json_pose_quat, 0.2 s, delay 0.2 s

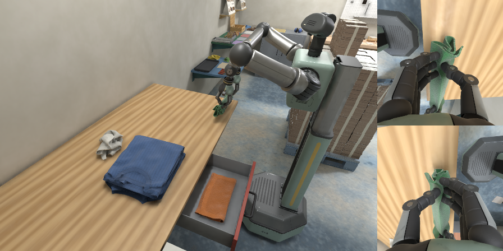R 481 -98 982, 10 -1 -99, -99 -1 -10, 4, tips 0 -8 142, 23 7 145, 0 13 147, -23 8 145. L 480 102 981, 9 1 -100, 100 1 9, 6, tips 0 10 143, 23 -9 145, 0 -14 147, -23 -8 145. Base. Camera 201 1331 1635, 32 -77 -55, -91 -40 3
{"right": {"position": [0.481, -0.098, 0.982], "rotation": [0.034, -0.711, 0.702, -0.039], "gripper": 0.004, "thumb": [0.000, -0.008, 0.142], "index": [0.023, 0.007, 0.145], "middle": [0.000, 0.013, 0.147], "ring": [-0.023, 0.008, 0.145]}, "left": {"position": [0.480, 0.102, 0.981], "rotation": [0.032, 0.704, 0.709, 0.035], "gripper": 0.006, "thumb": [0.000, 0.010, 0.143], "index": [0.023, -0.009, 0.145], "middle": [0.000, -0.014, 0.147], "ring": [-0.023, -0.008, 0.145]}, "base": [0.000, 0.000, 0.000]}

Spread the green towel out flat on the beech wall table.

{"right": {"position": [0.423, -0.100, 0.980], "rotation": [0.054, -0.709, 0.700, -0.059], "gripper": 0.000, "thumb": [0.000, -0.002, 0.140], "index": [0.023, 0.006, 0.144], "middle": [0.000, 0.005, 0.144], "ring": [-0.023, 0.006, 0.144]}, "left": {"position": [0.420, 0.101, 0.978], "rotation": [0.053, 0.703, 0.707, 0.055], "gripper": 0.000, "thumb": [0.000, 0.002, 0.139], "index": [0.023, -0.006, 0.144], "middle": [0.000, -0.006, 0.144], "ring": [-0.023, -0.006, 0.145]}}
